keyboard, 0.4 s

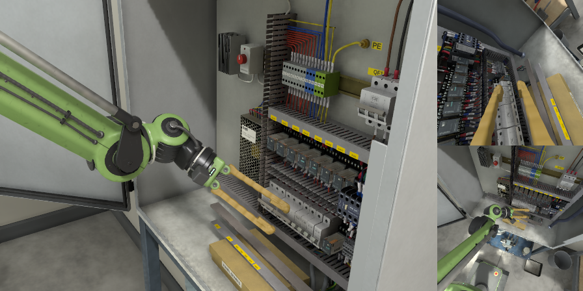R 108 459 688, 81 53 -25, -58 73 -34, 33. Camera 651, 0 41 91, 100 0 0

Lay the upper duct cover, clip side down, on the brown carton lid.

> d19 r58 s7 i9 l14
